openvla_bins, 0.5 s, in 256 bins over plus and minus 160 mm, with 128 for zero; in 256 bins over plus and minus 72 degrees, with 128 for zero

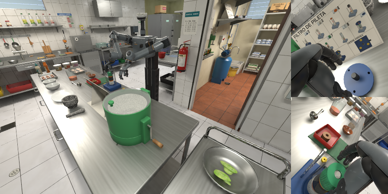R -411 -286 1389, 3 85 52, -76 -32 57, 79, tips 17 -3 124, 28 93 124, 6 92 124, -14 42 57. L -213 -203 1223, 3 85 52, 56 -45 70, 63, tips 17 -7 123, 27 -87 125, 6 -86 124, -13 -40 67. Base. Camera 656, -3 -86 -51

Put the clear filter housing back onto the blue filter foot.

128 122 125 128 128 128 245 128 116 126 129 139 128 128 139 128 128 128 128 112 209 135 126 80 99 108 128 123 128 128 134 128 128 131 128 128 128 127 128 128 128
